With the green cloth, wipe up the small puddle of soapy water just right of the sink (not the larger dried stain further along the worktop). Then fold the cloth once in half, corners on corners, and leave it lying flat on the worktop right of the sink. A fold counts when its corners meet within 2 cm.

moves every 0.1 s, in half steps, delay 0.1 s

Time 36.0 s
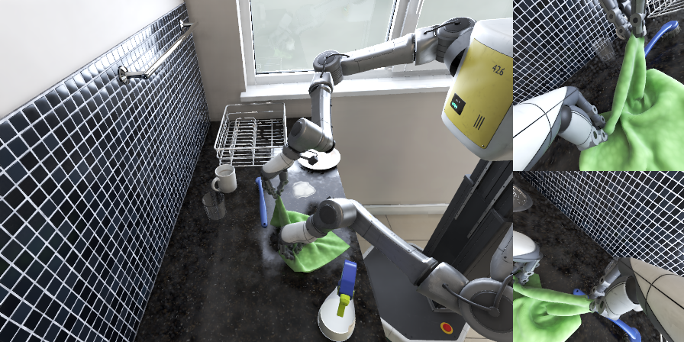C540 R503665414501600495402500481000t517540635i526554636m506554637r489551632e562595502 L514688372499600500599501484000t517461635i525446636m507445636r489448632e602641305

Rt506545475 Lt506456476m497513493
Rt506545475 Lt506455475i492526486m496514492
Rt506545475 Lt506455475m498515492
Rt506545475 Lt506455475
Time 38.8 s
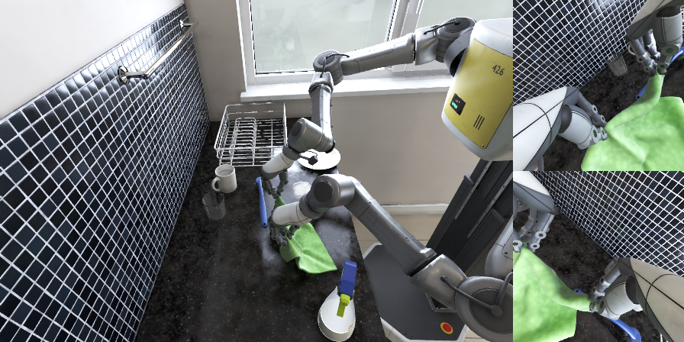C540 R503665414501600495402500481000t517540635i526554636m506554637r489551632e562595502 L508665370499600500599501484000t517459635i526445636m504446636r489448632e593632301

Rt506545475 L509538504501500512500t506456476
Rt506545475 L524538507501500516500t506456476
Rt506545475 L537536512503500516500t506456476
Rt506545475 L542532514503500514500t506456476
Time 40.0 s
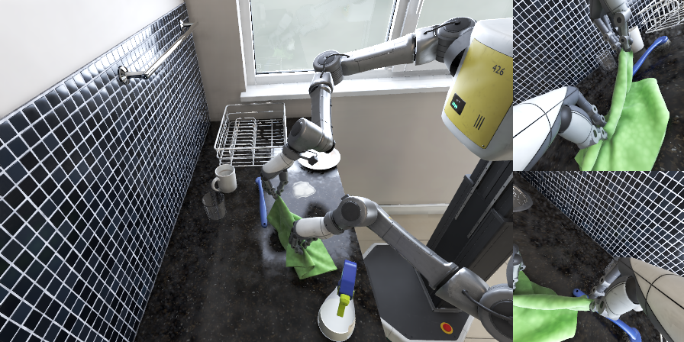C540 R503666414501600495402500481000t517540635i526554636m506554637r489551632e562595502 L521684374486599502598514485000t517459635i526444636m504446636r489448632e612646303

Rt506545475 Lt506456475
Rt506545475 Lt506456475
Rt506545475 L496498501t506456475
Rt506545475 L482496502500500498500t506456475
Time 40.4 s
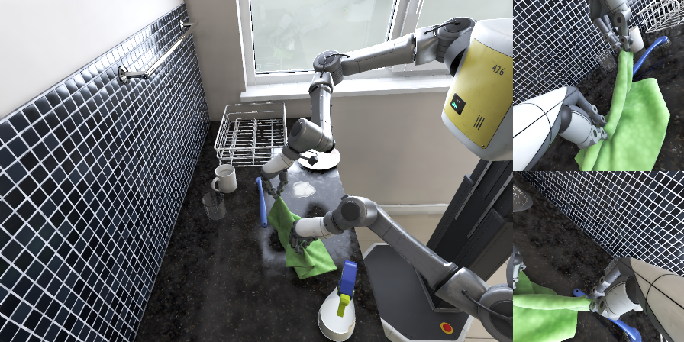C540 R503666414501600495402500481000t517540635i526554636m506554637r489551632e562595502 L520684374486599502598514485000t517459635i526444636m504446636r489448632e612646303

Rt506545475 L465496501499498494500t506456475
Rt506545475 L457500499498498492500t506456475
Rt506545475 L455502499499498494500t506456475
Rt506545475 L461504500499498496500t506456475e460486515
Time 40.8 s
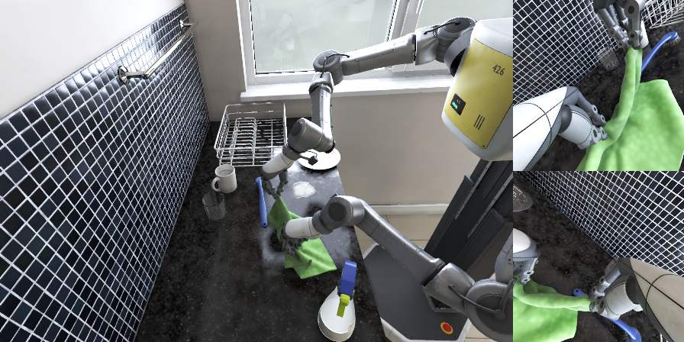C540 R503666414501600495402500481000t517540635i526554636m506554637r489551632e562595502 L512685374491600501599509486000t517459635i526444636m504446636r489448632e604643306

Rt506545475 L472504502499500496500t506458477i492526487m501513493
Rt506545475 L486502501t503472487i496515493m501504496r500494500
Rt506545475 Lt500495497i499495500m502492499r500484501
Rt506545475 Lt499509500i499490499m502486500r500483500
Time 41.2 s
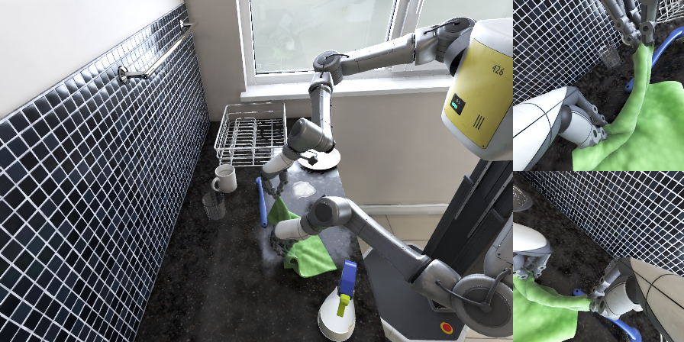C540 R503666414501600495402500481000t517540635i526554636m506554637r489551632e562595502 L508686374493600501599507485000t517458634i527444636m504444636r489446631e600642307

Rt506545475 Lt498512500i497485499m502486500
Rt506545475 Lt498514501i498487498m501489500r500494499
Rt506545475 Lt499506500i499493500m500496500
Rt506545475 Lt500501500i500499500m500501500r500499500
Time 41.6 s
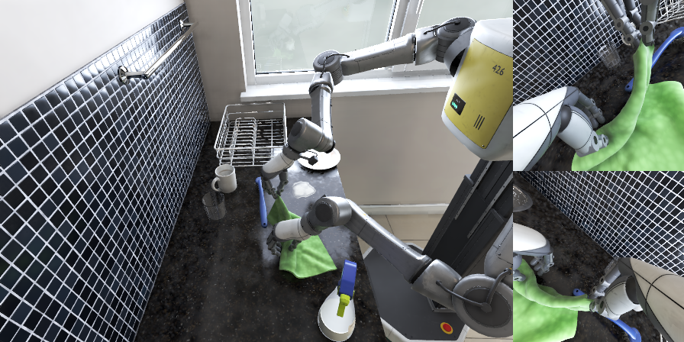C540 R503666414501600495402500481000t517540635i526554636m506554637r489551632e562595502 L508686374493600501599507485026t515470634i524428635m507428635r489430631e600642307

Rt506545475 L502492502t500501500i500500501m500500501r500498500
Rt506545475 L502478502500498498500t500501500m500499500
Rt506545475 L500464500499498494500t500502500i500498500m500497500r500496500
Rt506545475 L495456495498500492500t500503500i500498500m500497500r500496500
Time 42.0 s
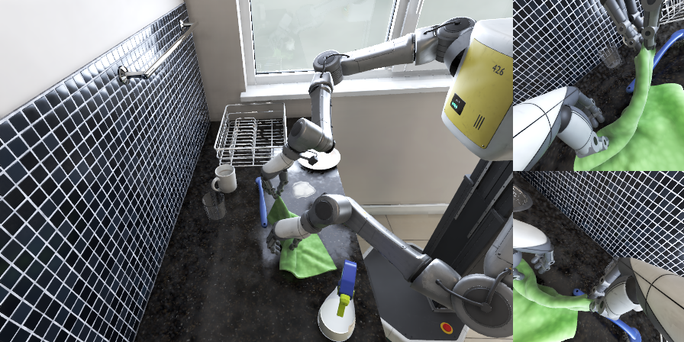C540 R503666414501600495402500481000t517540635i526554636m506554637r489551632e562595502 L508683374494600501599506486026t515471634i524428636m507428636r489428631e599641307

Rt506545475 L486458484498500492500m500497500
Rt506545475 L473472469498498490500
Rt506545475 L463488461498498490500i500499500
Rt506545475 L468498466498498492500
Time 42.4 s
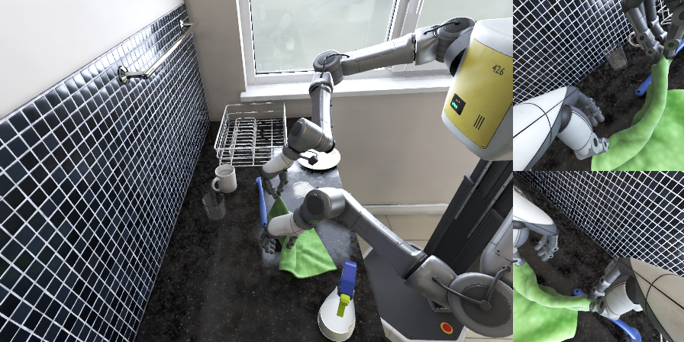C540 R503665414501600495402500481000t517540635i526554636m506554637r489551632e562595502 L503677369500600500599500487031t515473634i525426636m507425635r489425631e594636305

Rt506545475 L480498476
Rt506545475 L494498489
Rt506545475 L500496498500500500500
Rt506545475
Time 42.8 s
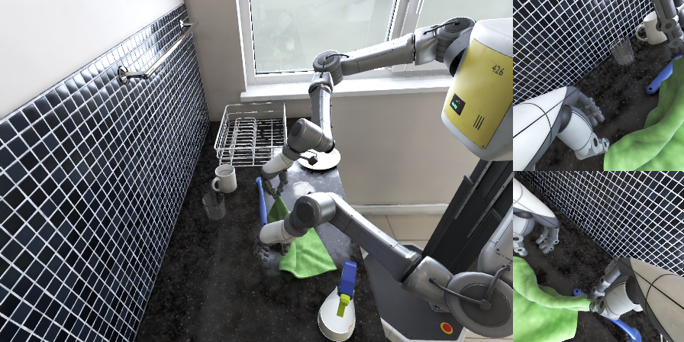C540 R503666413501600495402500481000t517540635i526554636m506554637r489551632e562595502 L499677364503600499599497488032t515473634i525425636m507425635r489425631e591633304

Rt506545475
Rt506545475 L509500502500498500500
Rt506545475 L528500506500494500500
Rt506545475 L547500510500488500500
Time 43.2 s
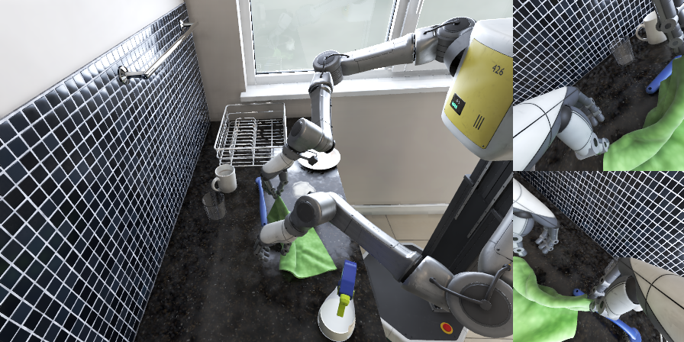C540 R503666414501600495402500481000t517540635i526554636m506554637r489551632e562595502 L500677365504600500599496489032t515473634i525425636m507425635r489425631e592633304

Rt506545475 L564502513500484498500
Rt506545475 L568506514500484498500e527522500
Rt506545475 L552518512500488498500
Rt506545475 L530528508500494498500
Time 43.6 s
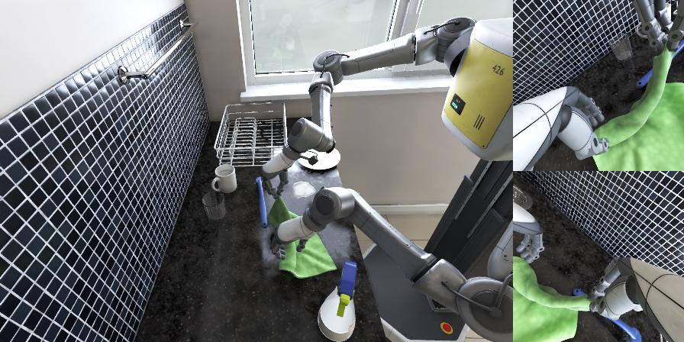C540 R504665414501600495402500481000t517540635i526554636m506554637r489551632e562595502 L514679367504600500600496500032t515473634i525425636m507425635r489425631e599639304

Rt506545475 L515536505
Rt506545475 L507538503
Rt506545475 L502536502
Rt506545475 L508532500
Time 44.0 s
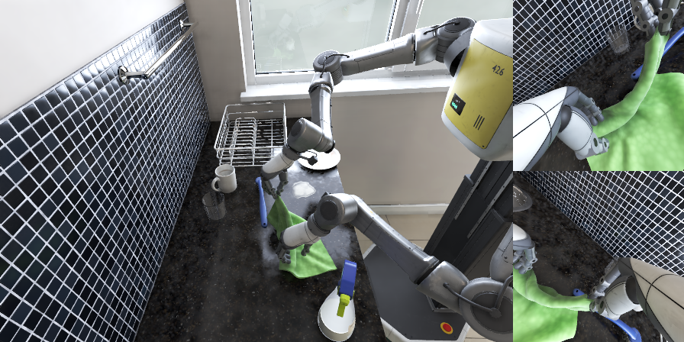C540 R503666414501600495402500481000t517540635i526554636m506554637r489551632e562595502 L515686367505600500600495501032t515473634i525425636m507425635r489425631e602641305

Rt506545475 L521520502
Rt506545475 L531508502498498500500
Rt506545475 L537504502
Rt506545475 L540504504
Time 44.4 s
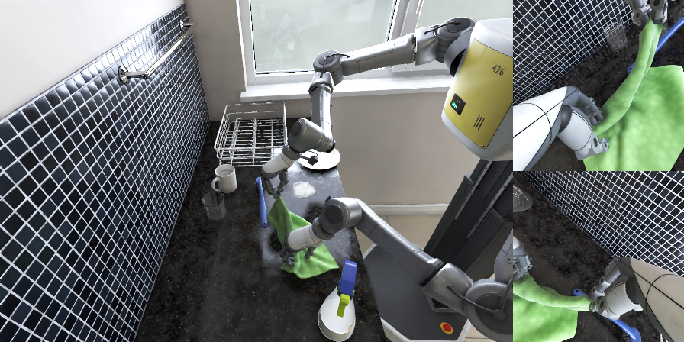C540 R504665414501600495402500481000t517540635i526554636m506554637r489551632e562595502 L520689368504600500600496502032t515473634i525425635m507425635r489425631e606644305

Rt506545475 L540504504
Rt506545475 L535498503500502498500
Rt506545475 L525478501500506498500i501501500e501486484
Rt506545475 L513456501500510498500
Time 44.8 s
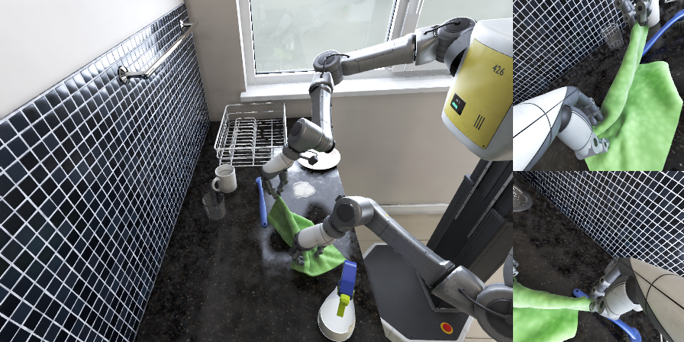C540 R503666414501600495402500481000t517540635i526554636m506554637r489551632e562595502 L526689368504600500600496501032t515473634i525425636m507425635r489425631e610645303

Rt506545475 L498440500500512500500
Rt506545475 L483440497500512500500
Rt506545475 L457458491500514500500i499500500
Rt506545475 L438476487500514502500
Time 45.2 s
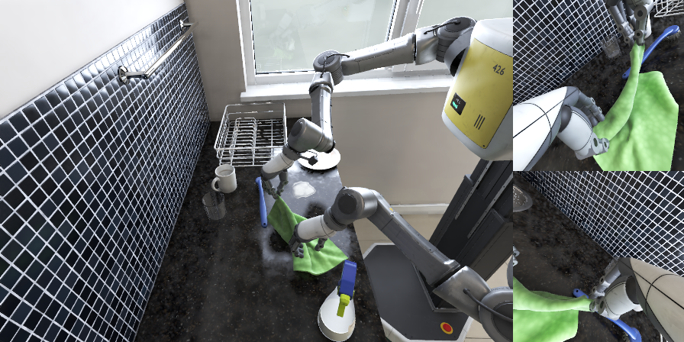C540 R504665414501600495402500481000t517540635i526554636m506554637r489551632e562595502 L522677367504600499599496491032t515473634i525426635m507425635r489425631e604638299

Rt506545475 L442488488500512502500
Rt506545475 L457492491500508502500
Rt506545475 L480494494
Rt506545475
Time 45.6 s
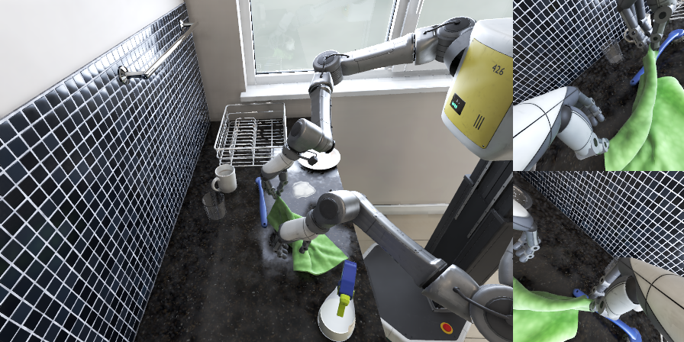C540 R503666413501600495402500481000t517540635i526554636m506554637r489551632e562595502 L513676365503600499599497484032t515473634i525426635m507425635r489425631e599634299

Rt506545475
Rt506545475 L502498502
Rt506545475 L504504501
Rt506545475 L512522497500498498500
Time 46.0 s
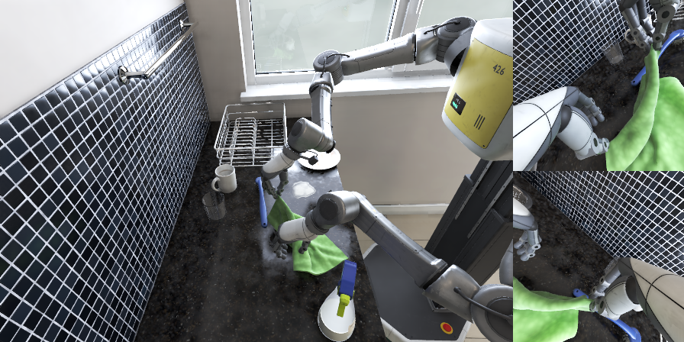C540 R503665414501600495402500481000t517540635i526554636m506554637r489551632e562595502 L513676365503600499599497484032t515473634i525426635m507425635r489425631e600634298

Rt506545475 L519536492500496498500
Rt506545475 L523542491500496498500e518512498
Rt506545475 L521540493500496498500
Rt506545475 L513534495
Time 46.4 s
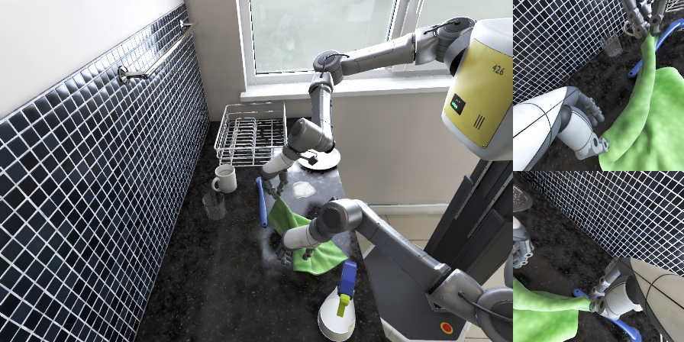C540 R503666413501600495402500481000t517540635i526554636m506554637r489551632e562595502 L516683363505600499599495487032t515473634i525426635m507425635r489425631e603636298

Rt506545475 L506528499
Rt506545475 L502524502
Rt506545475 L502520502
Rt506545475 L503510503
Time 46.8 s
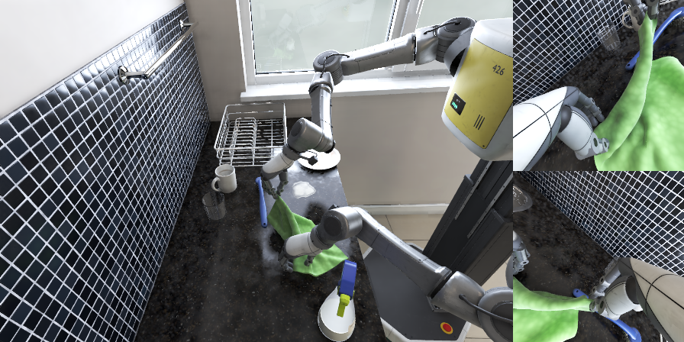C540 R503666414501600495402500481000t517540635i526554636m506554637r489551632e562595502 L517690362505600499599495488032t515473634i525426635m507425635r489425631e606639299

Rt506545475 L502502502
Rt506545475
Rt506545475 Lt500498500i500503500m500503500r500502500
Rt506545475 L502500502t501496500i500505500m500505500r500505500
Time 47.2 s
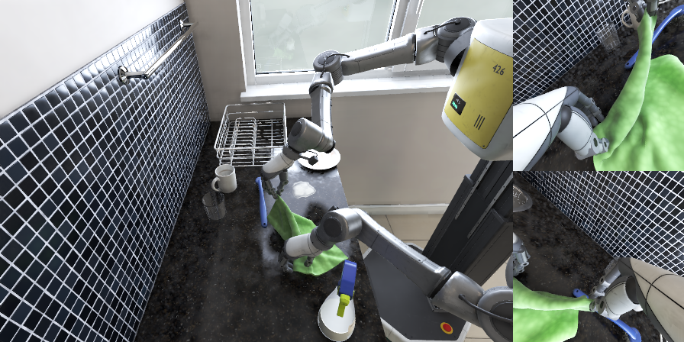C540 R503665414501600495402500481000t517540635i526554636m506554637r489551632e562595502 L517691362505600499599495488032t515473634i525426635m507425635r489425631e606639299

Rt506545475 Li500505500m500505500
Rt506545475 Lt501496500i500505500m500505500r500505500
Rt506545475 Lt501496500i500505500m500505500r500505500
Rt506545475 Li500506500m500505500r500505500
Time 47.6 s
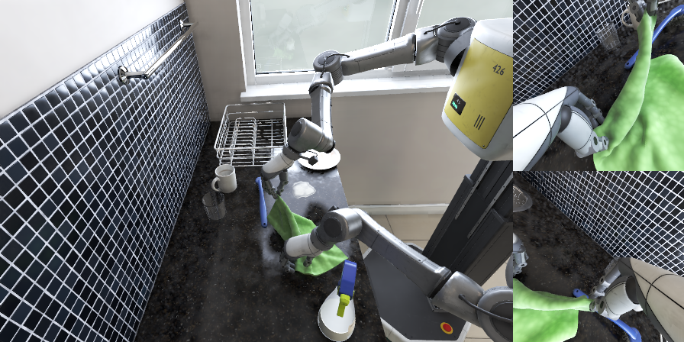C540 R503666413501600495402500481000t517540635i526554636m506554637r489551632e562595502 L517691362505600499599495488022t515470634i525432636m507431635r489430631e606639299

Rt506545475 Lt501496500i500506500m500505500r500505500
Rt506545475 Lt501496500i500506500m500505500r500505500
Rt506545475 Lt501495500i500506500m500505500r500505500
Rt506545475 Lt501495500i500507500m500506500r500505500
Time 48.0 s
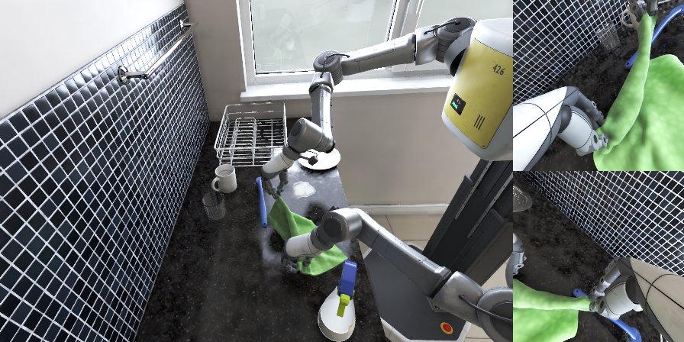C540 R503666414501600495402500481000t517540635i526554636m506554637r489551632e562595502 L517691362505600499599495488012t516467634i525439636m507438636r489437631e606639299

Rt506545475 Lt501494500i500507500m500506500r500505500
Rt506545475 Lt501493500i500508499m500506500r500505500
Rt506545475 Lt501497499i500508498m500506499r500505500
Rt506545475 Lm500507499r500505500
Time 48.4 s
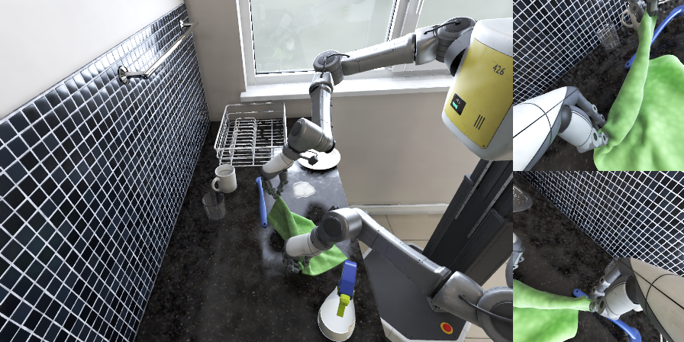C540 R503666414501600495402500481000t517540635i526554636m506554637r489551632e562595502 L517691362505600499599495488006t516466636i526444636m507443636r489443631e606639299

Rt506545475 Lt502482495i497510496m499505497r500505500
Rt506545475 Lt504465487i495517493m499508495
Rt506545475 Lt507452477i493524488m499512492
Rt506545475 Lt507453476i494526487
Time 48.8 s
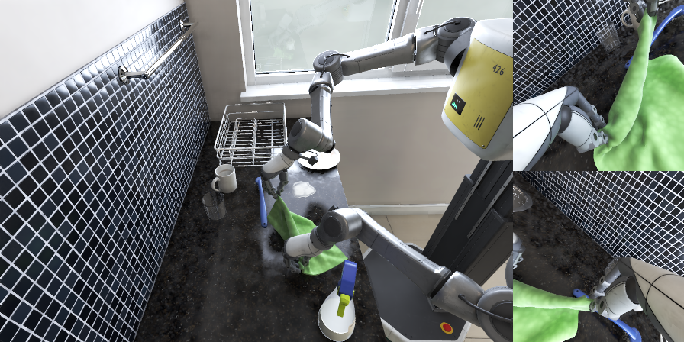C540 R503666414501600495402500481000t517540635i526554636m506554637r489551632e562595502 L517691362505600499599495488002t516464635i522446636m506445636r489448631e606639299

Rt506545475 Lt506454476i497526486
Rt506545475 Lt506454476m496513493
Rt506545475 Lt507454476
Rt506545475 Lt506454476m496514493
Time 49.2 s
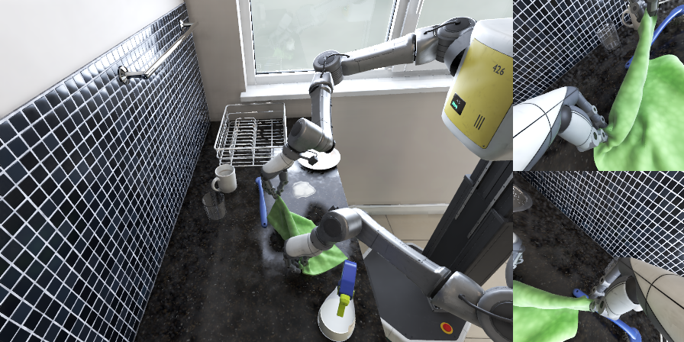C540 R503666414501600495402500481000t517540635i526554636m506554637r489551632e562595502 L517691362505600499599495488001t516462635i525446636m509445636r489448631e606639299

Rt506545475 Lt506455476
R500494502t506545475 L502494502t506455476i492526486
R501480504500502502500t506545475 L500476502500502502500t506454476
R499464506t506545475 L500458502t506454476
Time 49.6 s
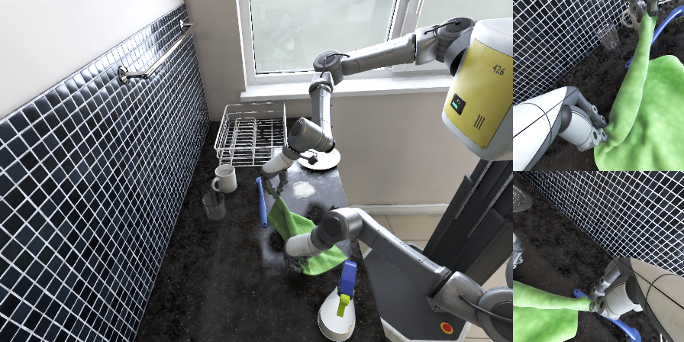C540 R503664414501600495402500481000t517540635i526554636m506554637r489551632e562594502 L517689362505600499599495487000t516462635i526446636m509445636r489448631e606639299

R498446511500504502500t506545475 L497442503500504502500t507454476m496515492
R499434513502506502500t506545475 L493434504t507454476m496516492
R497428513503506503500t506545475e491448504 L482426504500504502500t507454475
R497426513t506545475e493448508 L472420504500506502500t506454475
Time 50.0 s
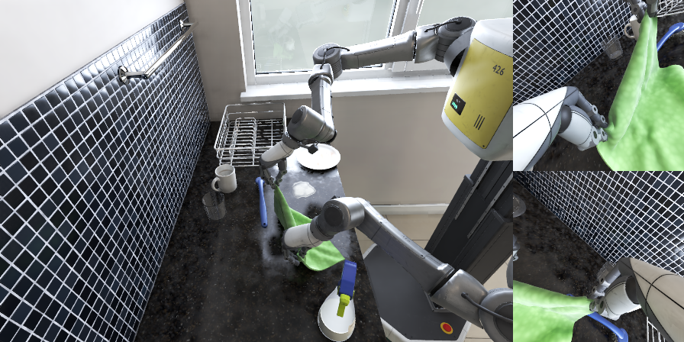C540 R502651416498600496401498485000t517541635i526554636m506554637r489551632e561586504 L515676363503600500599497485000t517461635i526446636m505445636r489448631e602634296

R495422513502504502500t506545475e495450507 L462416506500506502500t506454475
R495422513502506502500t506545475e494450501 L459416507500506502500t506454475
R497424513503506503500t506545475 L457416507500506502500t506454475
R497424513503504503500t506545475 L459416507500504502500t506454475
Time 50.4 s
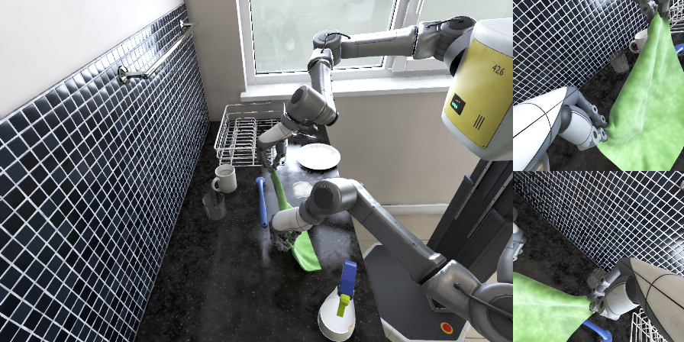C540 R501637418497600497401497488000t517541635i526554636m506554637r489551632e560578506 L507661363502600500598498481000t517461635i526446636m505446636r489448631e594627296

R497428513502504502500t506545475 L458416505498504502500t506454475
R498438511502504502500t506545475 L462424506499504504500t506454475e457454507
R500452508t506545475 L472440504501504504500t506454475
R499468506500502502500t506545475 L482458504t506454475
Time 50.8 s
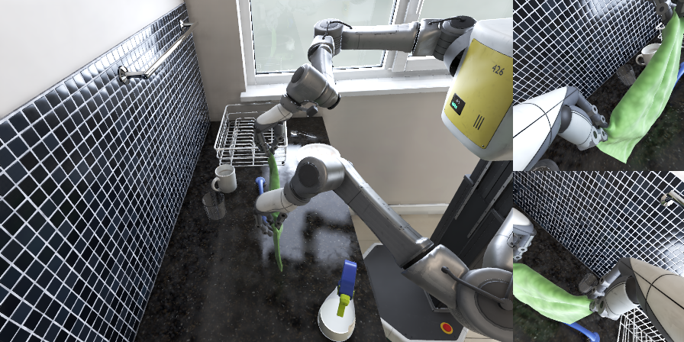C540 R500622420495600499401495491000t517541635i526554636m506554637r489551632e561567507 L497643364500600500598500478000t517461635i526446636m505446636r489448631e583616298

R501484504500502500500t506545475 L493480504t506454475
Rt506545475 L498492502t506454475
Rt506545475 Lt506454475
Rt506545475 Lt506454475
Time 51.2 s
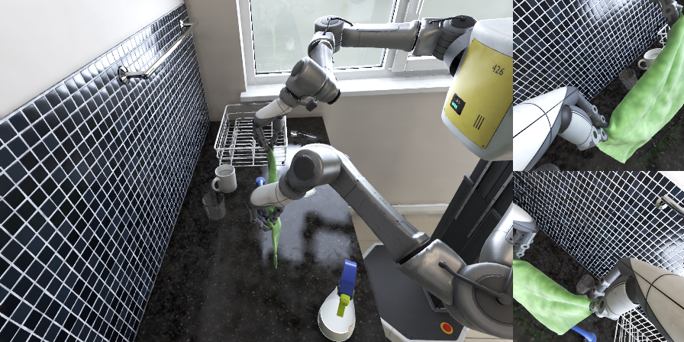C540 R499621421495600499400495492000t517541635i526554636m506554637r489551632e561566508 L496641365500600500597500478000t517461635i526446636m505446636r489448631e582615298

Rt506545475 Lt506454475
Rt506545475 Lt506454475
Rt506545475 Lt506454475
Rt506545475 Lt506454475
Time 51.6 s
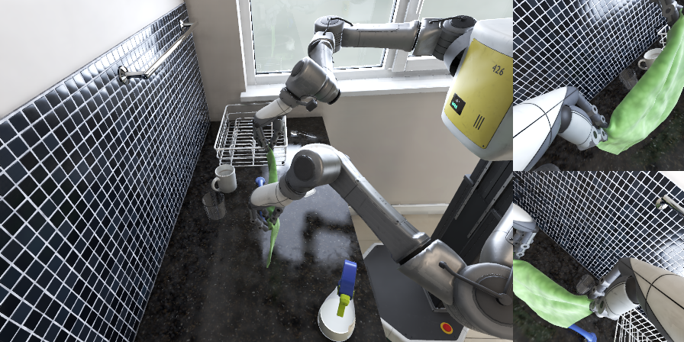C540 R499621421495600499401495491000t517541635i526554636m506554637r489551632e561566507 L496641365499600500597501478000t517461635i526446636m505446636r489448631e582615298

Rt506545475 Lt506454475
Rt506545475 Lt506454475
Rt506545475 Lt506454475
Rt506545475 Lt506454475
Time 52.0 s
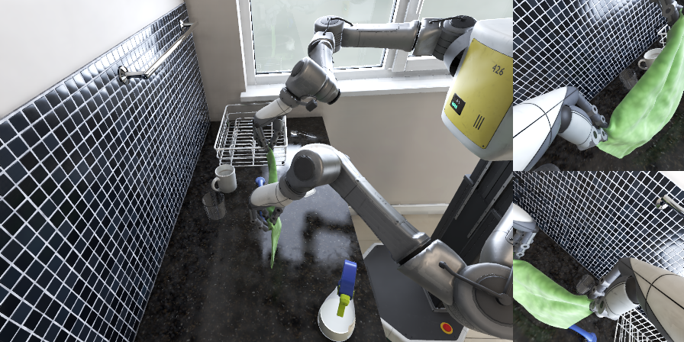C540 R499621421495600499401495491000t517541635i526554636m506554637r489551632e561566507 L496641365500600500597501478000t517461635i526446636m505446636r489448631e582615298

Rt506545475 Lt506454475
Rt506545475 Lt506454475
Rt506545475 Lt506454475
Rt506545475 Lt506454475
